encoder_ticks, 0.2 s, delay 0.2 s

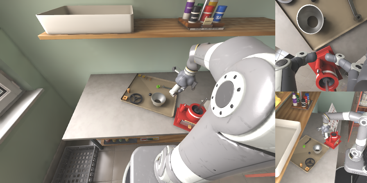R joints 23 -3 2 116 -17 77 15, 445 -127 1016, 5 6 -100, 51 -86 -3, 20, tips 0 -23 157, 30 122 159, 0 20 160, -30 121 160. Torso joints 635. Base. Camera 20 153 1503, 68 -3 -73, -4 -100 0
2311,2015,2069,3367,1855,2929,2214,20,0,-23,157,30,122,159,0,20,160,-30,121,160,635,0,0,2048

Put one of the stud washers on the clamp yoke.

2262,2125,2107,3292,1899,2834,2405,20,0,-23,158,30,125,157,0,21,160,-30,124,158,635,0,0,2048
